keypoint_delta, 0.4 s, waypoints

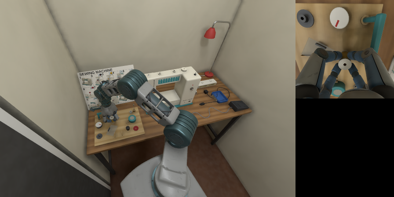R -260 763 510, 0 100 1, 49 0 87, 26, tips 0 -22 158, 23 0 157, 0 23 158, -23 0 157. Base. Head -26 47. Camera 1533, 0 74 68, 100 0 0

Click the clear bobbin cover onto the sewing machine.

R500500500494500489507500512t500492500i508500500m500508500r492500500
